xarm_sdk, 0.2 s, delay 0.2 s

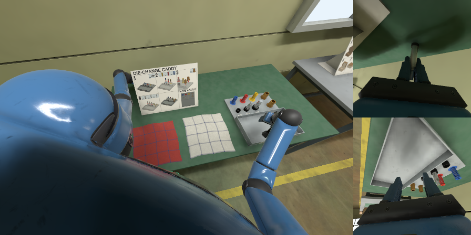R 678 -188 134, 50 0 -86, -2 100 -1, 56. L 578 709 51, 64 1 -76, -1 100 0, 15. Base. Camera 88 39 760, 45 30 -84, 55 -83 0
right.set_servo_cartesian([678.1, -187.8, 134.2, -179.5, 30.2, -178.7])
right.set_gripper_position(503)
left.set_servo_cartesian([577.7, 708.6, 50.7, -180.0, 40.1, -179.5])
left.set_gripper_position(139)
base.move(0.0, 0.0, 0.0)

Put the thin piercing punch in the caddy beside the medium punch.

right.set_servo_cartesian([677.9, -188.0, 134.3, -179.5, 30.2, -178.7])
left.set_servo_cartesian([596.7, 713.1, 132.6, -183.5, 41.0, -182.8])
left.set_gripper_position(3)
base.move(0.1, -0.1, 0.0)
